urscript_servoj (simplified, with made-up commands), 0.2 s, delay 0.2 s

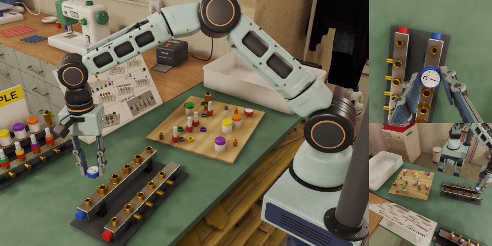R joints -13 47 37 74 -28 68 -72, 517 337 174, -1 0 -100, 84 55 -1, 36. Torso joints 438. Base. Camera -152 758 765, 54 -66 -52, -78 -63 -1
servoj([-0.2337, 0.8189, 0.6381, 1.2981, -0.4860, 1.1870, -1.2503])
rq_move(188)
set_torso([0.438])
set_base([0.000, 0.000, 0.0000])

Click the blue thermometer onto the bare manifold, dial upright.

servoj([-0.2923, 0.8938, 0.6632, 1.2266, -0.5445, 1.1975, -1.4084])
rq_move(206)
